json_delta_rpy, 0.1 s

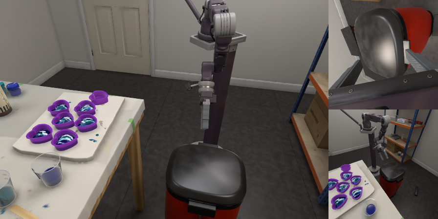R 359 290 724, 40 52 -75, -49 -57 -66, 110. Camera 888 811 1331, -43 -69 -58, -85 53 0

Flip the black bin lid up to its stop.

{"arm": {"position": {"x": -1.4, "y": 0.0, "z": -13.6}, "rotation": {"roll": 0.6, "pitch": -1.1, "yaw": -1.7}}}
